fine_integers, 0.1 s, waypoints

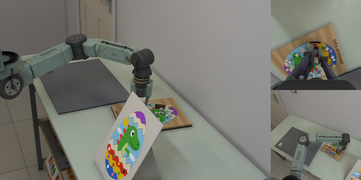R 729 -191 886, 0 0 -100, -85 53 0, 9. Base. Camera 126 -1505 1766, 35 81 -47, 92 -39 2
72874,-19130,88611,15264,-27423,-17,921,0,0,0

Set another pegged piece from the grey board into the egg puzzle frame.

72896,-19101,88216,15290,-27411,-14,47,-25,13,1
